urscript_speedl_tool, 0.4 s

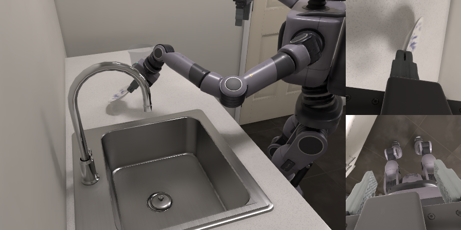R 296 366 1337, 0 100 0, 47 0 88, 94. L -177 546 1058, -65 75 16, -73 -66 17, 1. Camera 1549, -1 54 84, 100 3 0

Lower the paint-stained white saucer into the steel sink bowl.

speedl(in_tool([0.000, 0.000, 0.000, 0.00, 0.00, 0.00]), a=5) # right
rq_move(0) # right
speedl(in_tool([0.040, -0.010, -0.037, 0.01, 0.00, 0.00]), a=5) # left
rq_move(255) # left
